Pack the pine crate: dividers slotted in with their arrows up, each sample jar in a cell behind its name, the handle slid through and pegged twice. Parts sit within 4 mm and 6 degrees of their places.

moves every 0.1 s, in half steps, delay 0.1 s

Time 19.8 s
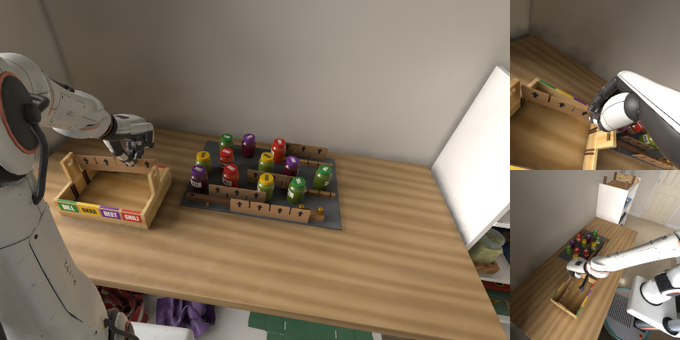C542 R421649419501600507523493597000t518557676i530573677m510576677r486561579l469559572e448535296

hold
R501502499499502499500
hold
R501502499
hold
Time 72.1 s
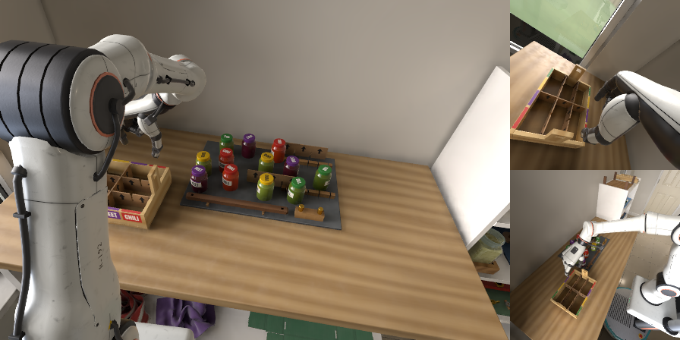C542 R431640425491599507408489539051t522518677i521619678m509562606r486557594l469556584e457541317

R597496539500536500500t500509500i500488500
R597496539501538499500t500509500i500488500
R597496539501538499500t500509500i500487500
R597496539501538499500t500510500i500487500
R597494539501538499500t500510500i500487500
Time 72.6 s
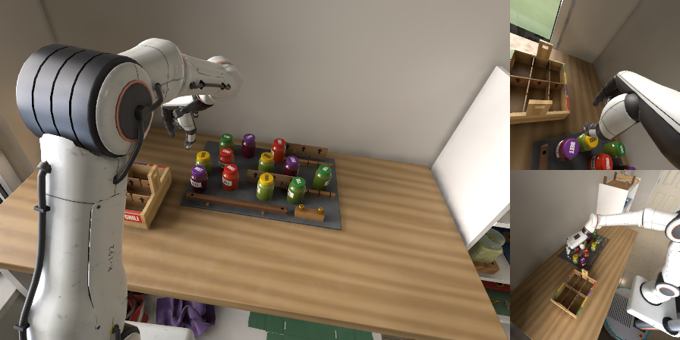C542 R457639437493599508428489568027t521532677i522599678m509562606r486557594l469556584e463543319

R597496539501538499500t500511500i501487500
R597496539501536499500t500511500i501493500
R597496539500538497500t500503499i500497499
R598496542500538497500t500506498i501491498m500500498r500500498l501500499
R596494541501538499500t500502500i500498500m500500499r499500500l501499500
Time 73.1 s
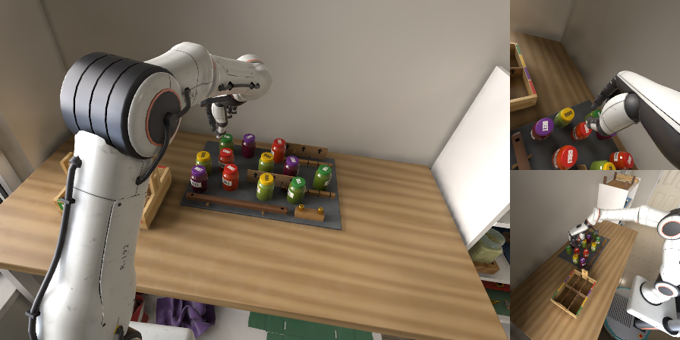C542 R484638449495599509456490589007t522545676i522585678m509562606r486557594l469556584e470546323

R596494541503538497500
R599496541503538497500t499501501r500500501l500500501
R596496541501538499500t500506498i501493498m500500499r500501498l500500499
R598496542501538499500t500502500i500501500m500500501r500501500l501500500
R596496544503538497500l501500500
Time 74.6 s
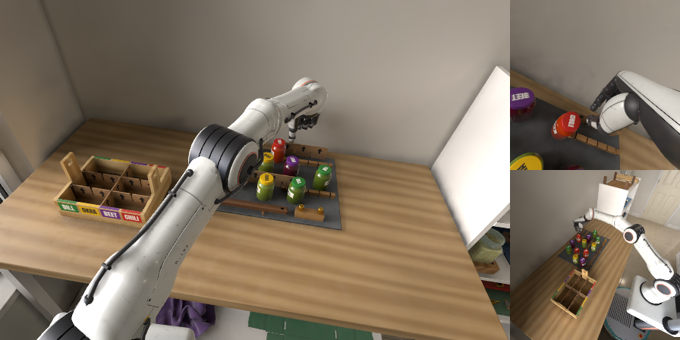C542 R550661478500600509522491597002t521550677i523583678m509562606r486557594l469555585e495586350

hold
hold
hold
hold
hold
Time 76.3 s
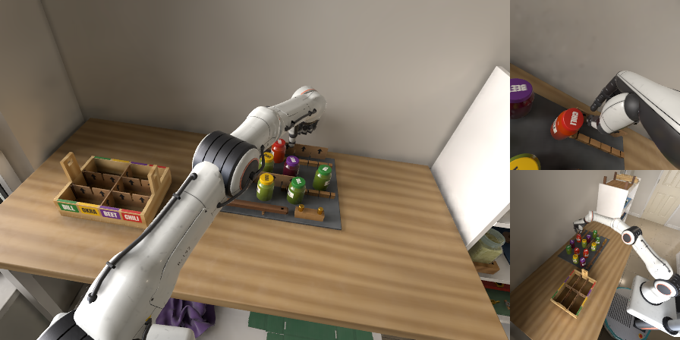C542 R551667479501600509520491598002t521550677i523583678m509562606r486557594l469555585e496590352

R500514497
R498508496
hold
R499496499
hold
Rt500503500i500498500
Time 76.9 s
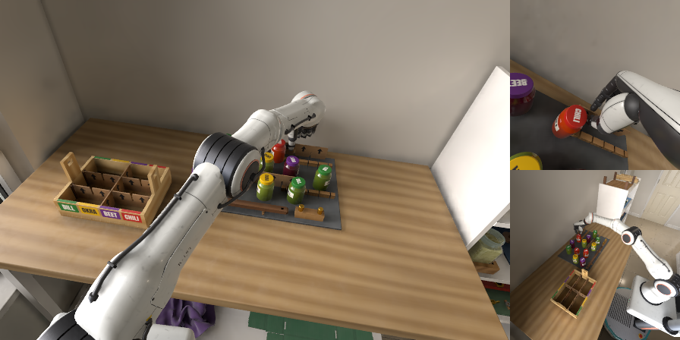C542 R551670479501600509520491598002t521550677i523583678m509562606r486557594l469555585e496591352

Rt500505500i500496500
Rt500505500i500496500
Rt500505500i501496500
Rt500504500i501496500
Rt499504500i500495500
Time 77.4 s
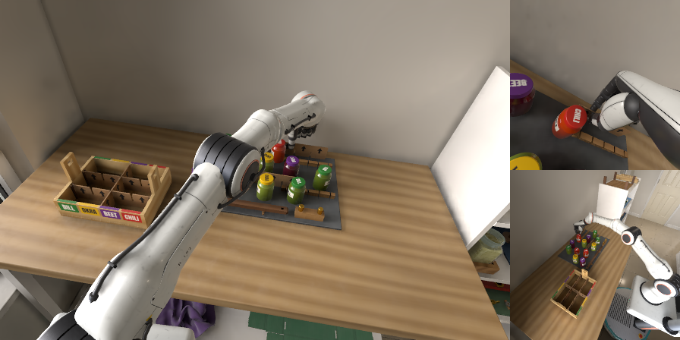C542 R551670479501600509520491598000t522556677i523579678m509562606r486557594l469555585e496591352

Rt500504499i500496499m500500499
Rt501513495i502488495m500500496r500500497l501501497
Rt503522491i504480491m500499495r500500496l501501496
Rt503524490i504477490m500500495r500500496
R499494499i504477490m500500495r500500496l501501496
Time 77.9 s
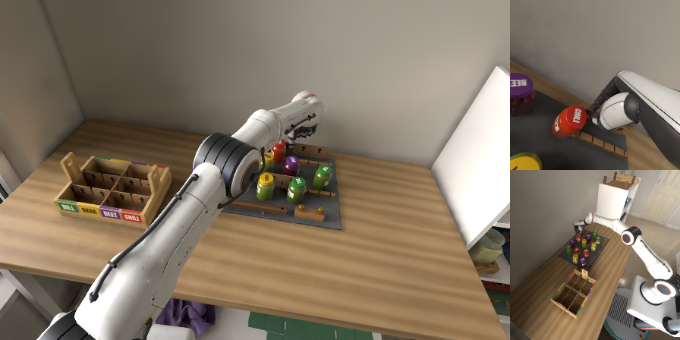C542 R551670479501600509520491598000t522559676i524577678m509562601r486557590l470556582e496591352

R499482499m500500496r500500496
R497464497m500500496r500501496l501501497
R497444497m500500496r500501496l500501497
R497430497m500500496r500501496l500501497
R490420493500496500500m500500496r500501496l500501497
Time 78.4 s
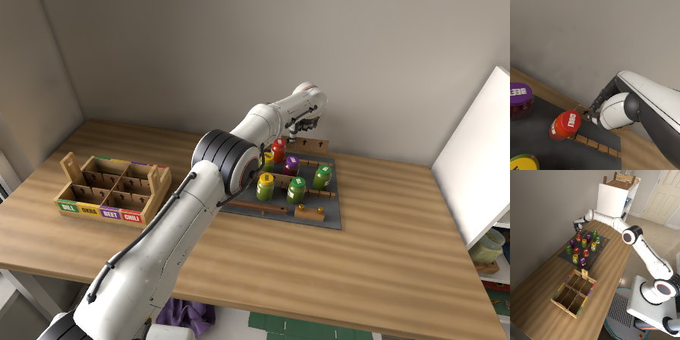C542 R551661479501600510520490597000t522559676i525576678m509562594r486558584l470558576e496589351

R478416488500492500500m500501496r499501497l500501497
R451434476500486500500
R423460466500478500500m500502498r499502498
R407480456499472501500
R401490454499470501500
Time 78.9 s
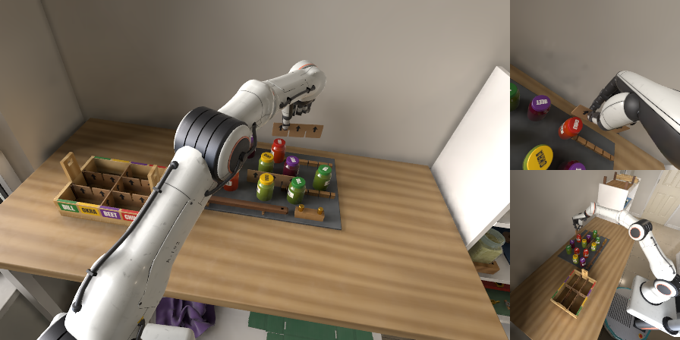C542 R538645474501599511507489599000t522559676i525576678m509564589r485560580l469559573e491574345

R402496455499470501500
R402496455497468503500
R402496455497468503500
R401496454497468503500
R401496454497470503500
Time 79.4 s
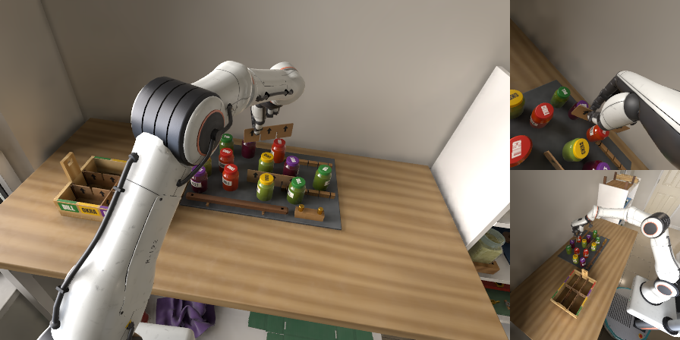C542 R512644461498599510479489597000t522559676i525576678m509564589r485560580l469559573e481558335

R401496454497470503500
R402496455497468503500
R402496455497468503500
R402496455497470503500
R401496454497470503500
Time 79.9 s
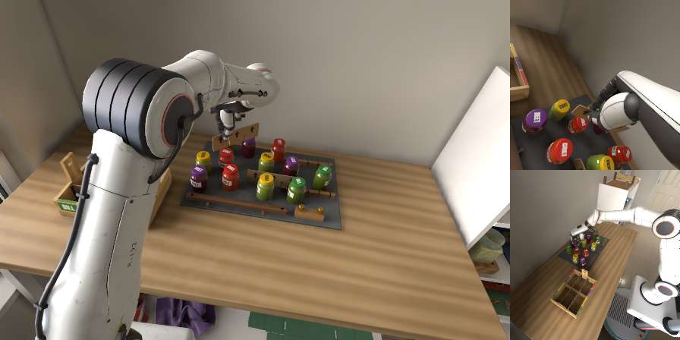C542 R485643449496599509452490587000t522559676i525576678m509564589r485560580l469559573e473549327

R402496455497468503500
R402496455497468503500
R402496455497470503500
R404496456497470503500t504522491r500501499l500500499
R402496455497468503500
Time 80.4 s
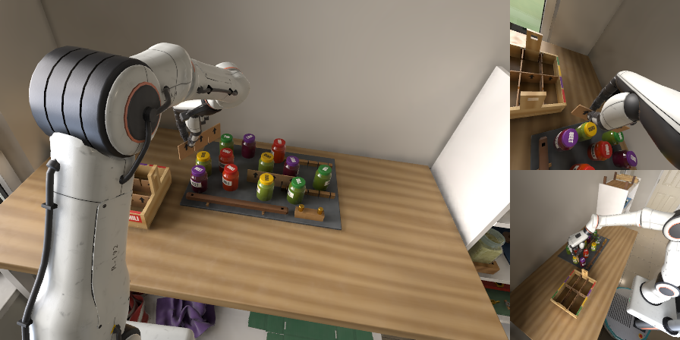C542 R459642436493600507430490570000t522559676i525576678m509564589r485560580l469559573e465543320

R402498455499468501500
R402496455499470501500
R402496455497470503500
R402496455497470503500
R402498455497470503500
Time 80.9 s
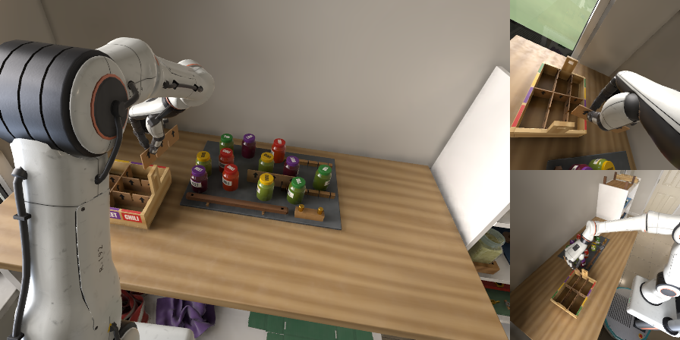C542 R432642424492600504413491548000t523559676i525576678m509564589r486561579l468559572e458541316

R404498456499470501500
R402500455499470501500
R404510453499476501500
R407522456497482503500
R412534459499488504500
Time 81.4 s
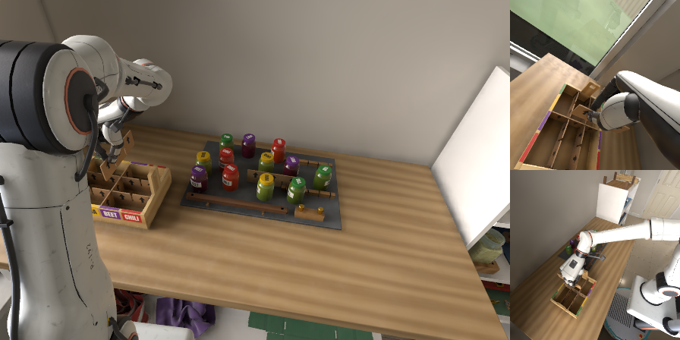C542 R406643411492600502403492525000t523559676i525576678m509564589r486561579l468559572e452539313

R422540463500494503500
R440536471
R460526479
R481514488500500503500
hold
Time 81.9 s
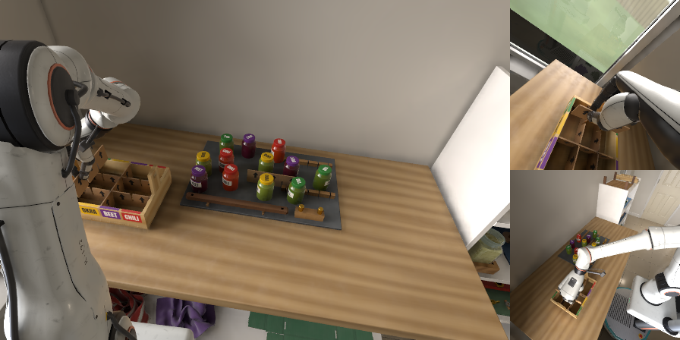C542 R390652403491600501403491521000t523559676i525576678m509564589r486561579l468559572e447540313

hold
hold
R501498499
hold
R504498498
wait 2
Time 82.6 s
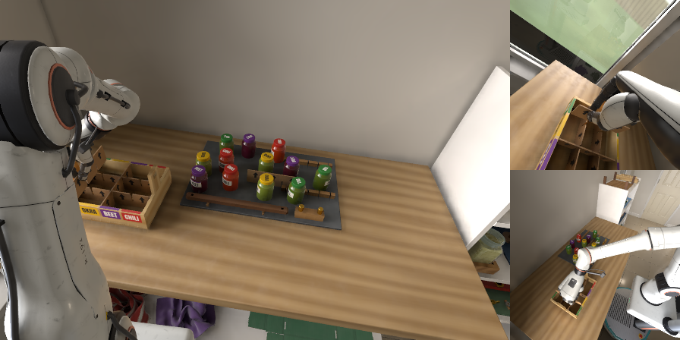C542 R390652403490600501403490520000t523559676i525576678m509564589r486561579l468559572e447540314

hold
R501500499501502501500
R503500497501504501500
R506500497501506501500
R504500498503506503500
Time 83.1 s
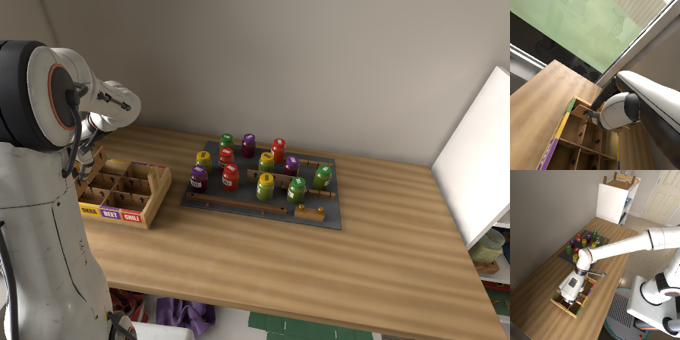C542 R390652403490599501403490522000t523559676i525576678m509564589r486561579l468559572e447540313

R504500498504506501500
R503500497504506501500
R503502497
R501504499501502501500
R501506499
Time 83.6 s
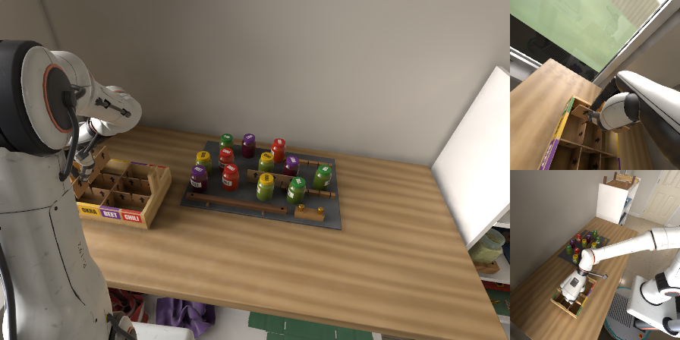C542 R390653403488599504404488527000t523559676i525576678m509564589r486561579l468559572e447539311

R503506497
R503508497
R501510499
R501514499t505522491
R501514499
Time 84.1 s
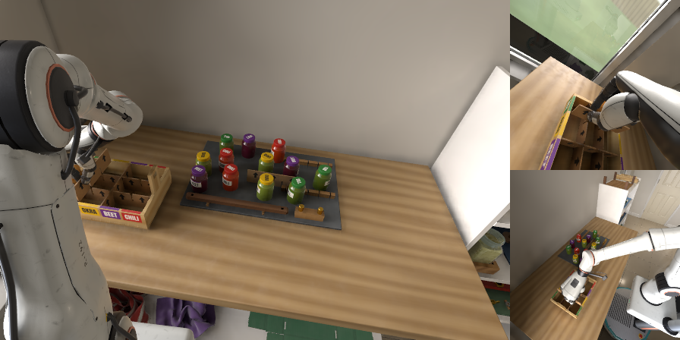C542 R390656404488599504405487527000t523559676i525576678m509564589r486561579l468559572e447539312

R501508499
hold
hold
R501504499
R501510499
R503514497
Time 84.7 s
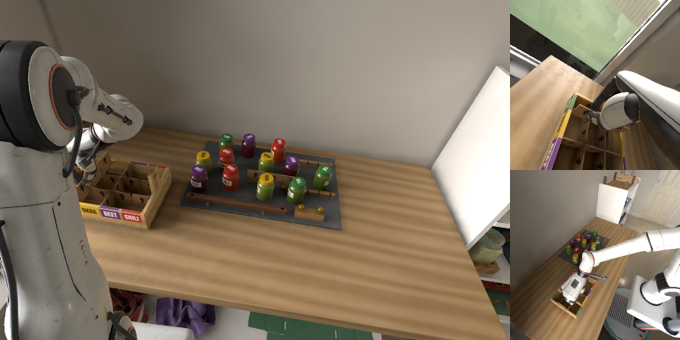C542 R390658404488599505405487527000t523559676i525576678m509564589r486561579l468559572e447540314

R503514497
R501514499
R501514499
hold
R503502497
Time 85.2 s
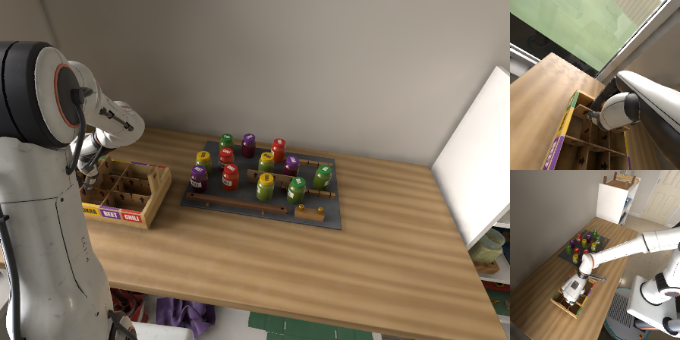C542 R390663404488599504405487527000t523559676i525576678m509564589r486561579l468559572e446541316

hold
hold
R500506497
R500516497
R501520499
R503518497
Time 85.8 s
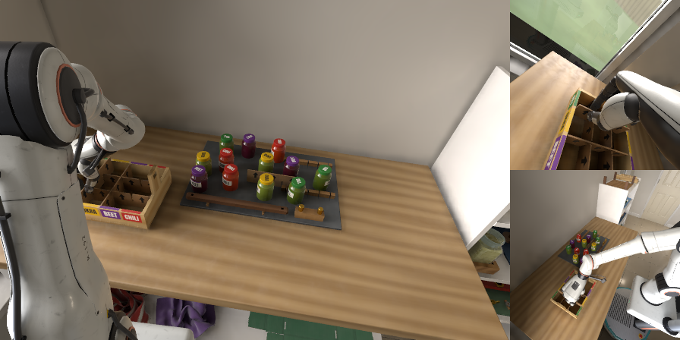C542 R390665403488599504405487527000t523559676i525576678m509564589r486561579l468559572e446541317

R503518497503500500500
R501516499
R501508499
hold
hold
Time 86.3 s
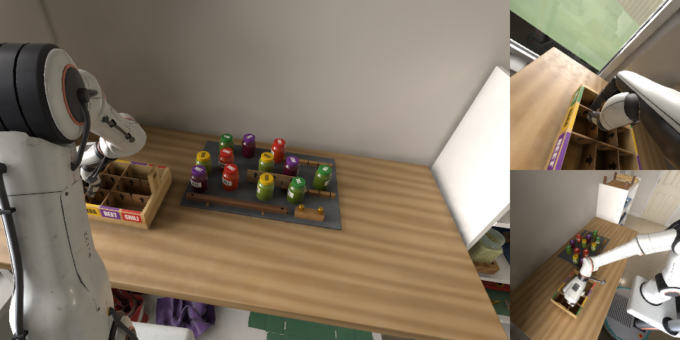C542 R390670403488599505405487527000t523559676i525576678m509564589r486561579l468559572e446543320

R501498499500500500500t504517494i502482493
Rt501506498i500494498
Rt500499500i500501500
Rt500499500i500501500
Rt500499500i500502500
Rt501498500i500502500
Rt501496500i500503500
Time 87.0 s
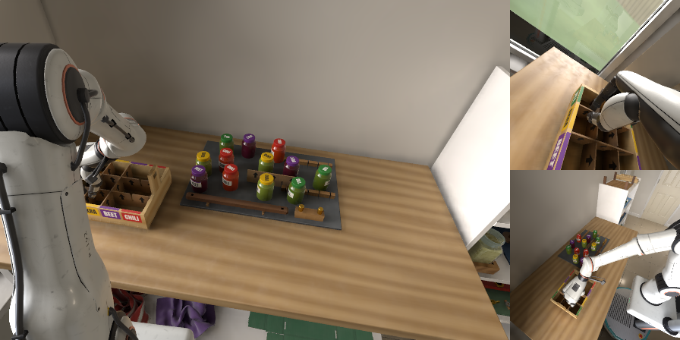C542 R390670403488599505404487527000t522556676i525579678m509564589r486561579l468559572e446543320

hold
Rt499496500i499502500m500501504r500499502l500499502
Ri499502500m500498509r500497509l501497508
R503494497i499501500m500495509r500498507l501498505
R503478497t499499500i499501500m500498508l501498508
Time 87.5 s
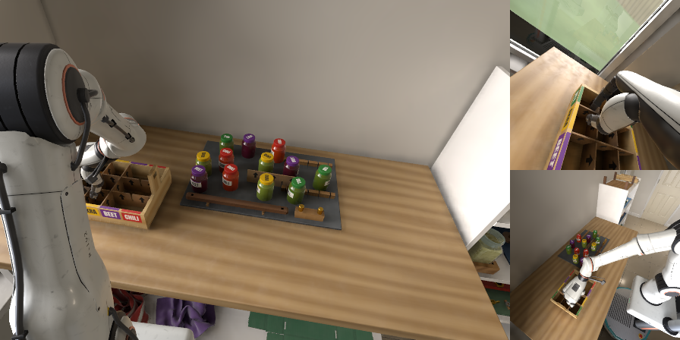C542 R390670403488599505404487527001t523551676i524583678m509563596r486558585l469557577e446543320

R501456499i499501500m499502505r500498505l501499506
R501434499m499502505
R503420497i499500500r500499504l501500502
R514412500500504500500r500500503
R530416503499510499500m500499501
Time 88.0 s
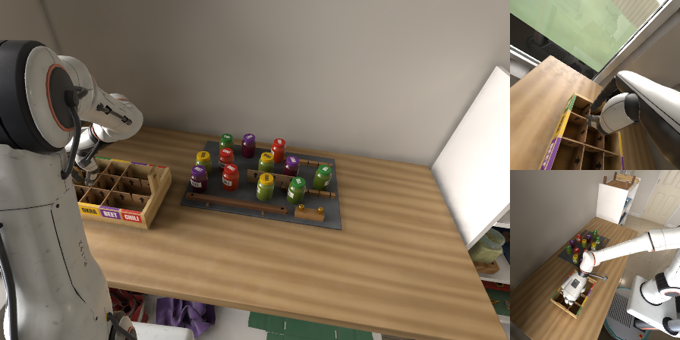C542 R391655403488599506405487527001t522550676i523584678m509563604r486557592l470556584e447539312

R557434510497520500500m500499501r500501502
R583452514497528500500
R600472517497532500500
R604488518500534500500
R607496518499536499500
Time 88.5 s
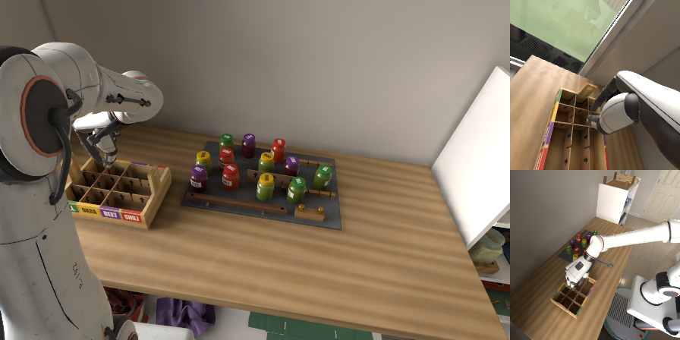C542 R410641408489599507414487548001t522550676i522583678m509562605r486557594l470556584e452535300

R607496518499538499500
R607498518499538499500
R607496518500536497500
R607496518498536496500
R607496518497536497500
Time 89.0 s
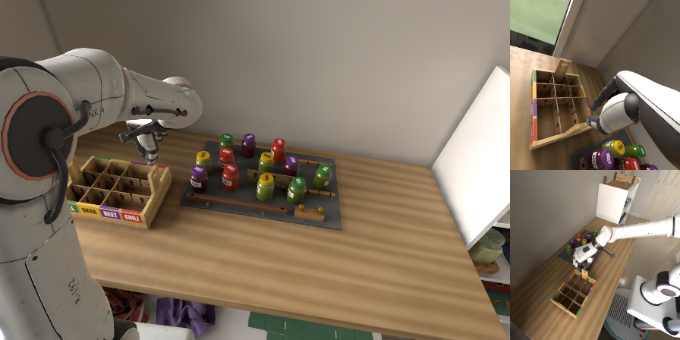C542 R439640414491599510435487575001t522550676i522583678m509562605r486557594l470556584e455535295

R608498519499538499500
R608498519500538497500
R605496519500536497500
R605496519498536496500
R607498518498536496500
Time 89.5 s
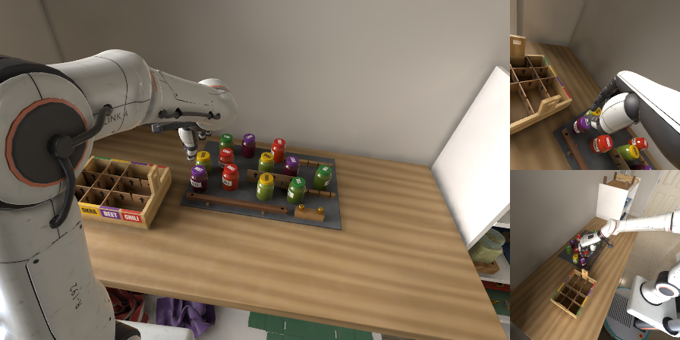C542 R467638420494599510465488593001t522550676i522583678m509562605r486557594l470556584e458535295

R607496518500538497500
R607496518500538497500
R607496521500538497500
R605498519498536496500
R605500519498536496500
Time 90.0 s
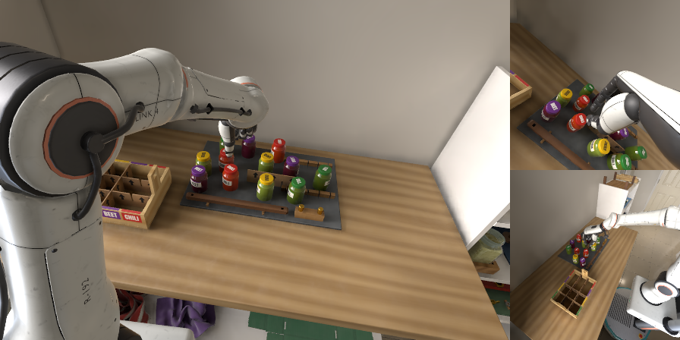C542 R496638426497599510498490599001t522550676i522583678m509562605r486557594l470556584e462536300

R604512518500534497500
R600528517500528497500
R592550516501520496500
R581566516501512496500
R568578512
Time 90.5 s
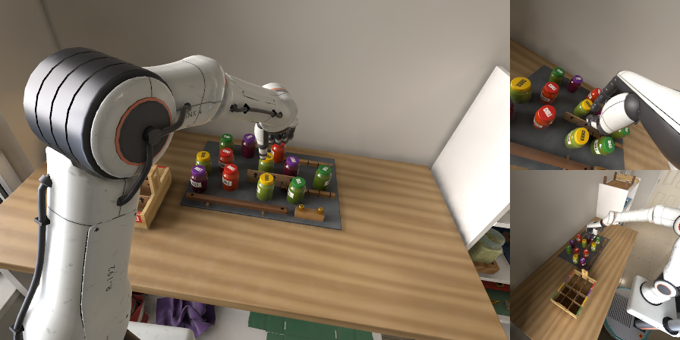C542 R523645431500600509523491597001t522550676i522583678m509562605r486557594l470556584e470540310

R557578510
R543564504
R530544503
R516522501
hold
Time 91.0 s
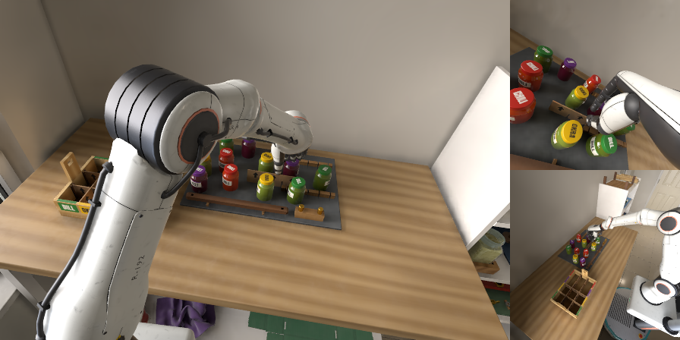C542 R535662434501600509524491597001t522550676i522583678m509562605r486557594l470556584e481548321

hold
hold
hold
hold
R497498497
hold
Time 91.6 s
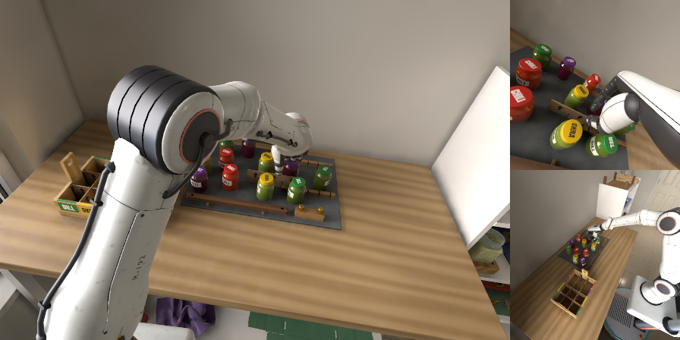C542 R535662434502600510524490597001t522550676i522583678m509562605r486557594l470556584e481548321

hold
R499498499
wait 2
R500504497
R500508497500498500500
R499512499
R499512499500498500500
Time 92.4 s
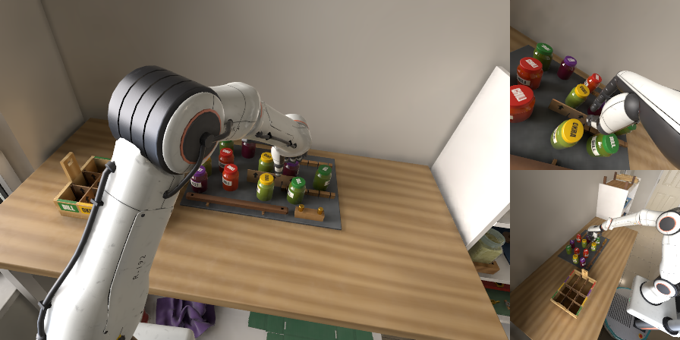C542 R535663434502600509523491597001t522550676i522583678m509562605r486557594l470556584e481549322

R497516497
R500518497
R500518497
R500516497
hold
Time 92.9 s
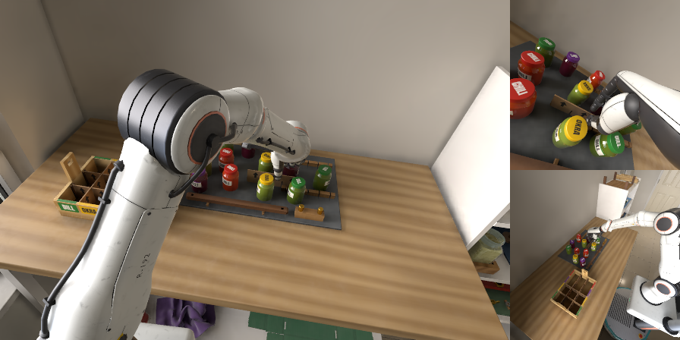C542 R535668434502600509522491597001t522550676i522583678m509562605r486557594l470556584e483550324

R499502499
R499498499
hold
Rt499502500i500497500
Rt500504500i501495500
Ri501495500
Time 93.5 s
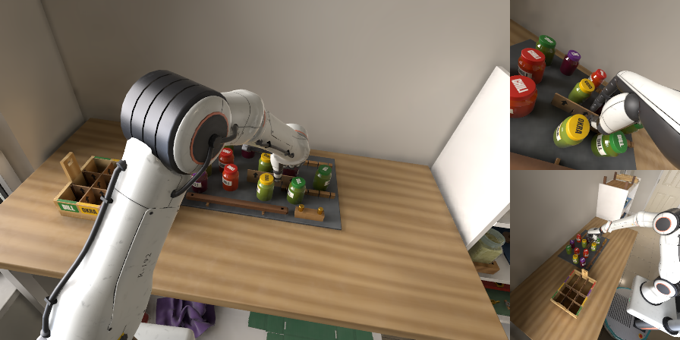C542 R535670434501600509522491597000t522550676i522583678m509562605r486557594l470556584e483551324

Rt500504500i501495500
Rt499503500i500495500
Rt499503500
Rt501503499i501495498r500500499
Rt502513495i503486494m500500496r500500496l500500497
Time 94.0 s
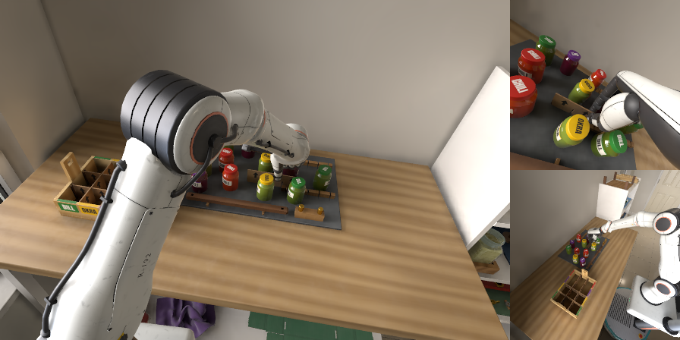C542 R535669434501600509522491597000t521555677i523576679m509562605r486557594l470556584e483551324

Rt503522491i504479490l501500496
Rt503523491i504477490m500500495r500500496l501501496
R499494499t502522491m500500495r500500496l501501496
R499480499r500500496
R499464499m501500496r500501496l501501497
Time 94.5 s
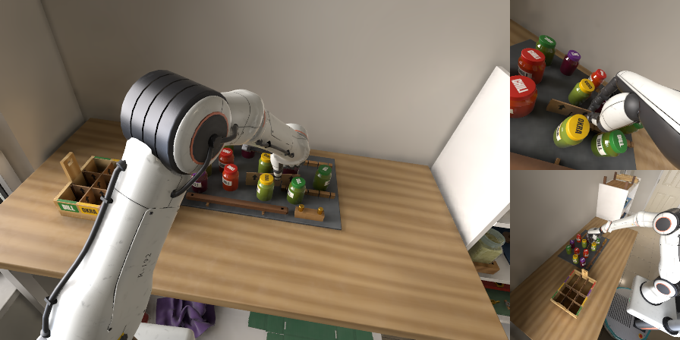C542 R535669434501600509522491597000t523557676i529574678m509562599r486557588l470556579e483551324

R500442497t501521492m501500496r500501496l500501497
R498426496
R496414493t503521492m500500496r499501496l500501497
R493408487
R487406479t504521492i497477490m500501497r500501497l500501498
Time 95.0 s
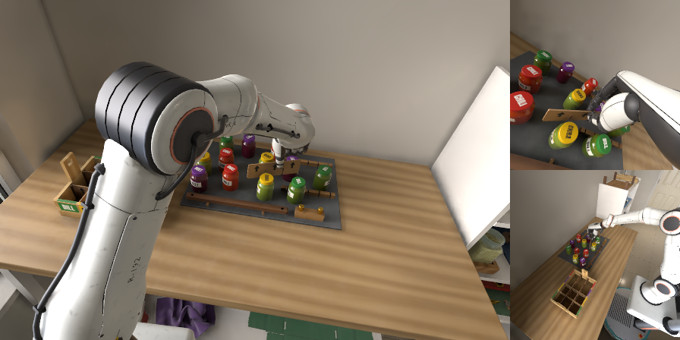C542 R535653433502600510522490597000t522558675i531574678m510562593r486558583l470558575e479546318

R478412474500504500500m500502498r500502498l500501499
R458430474500514500500
R438448475497522500500t509520492i494479489m500501499r499502499
R431468477497524500500t506517494i493484492
R437482482497524500500
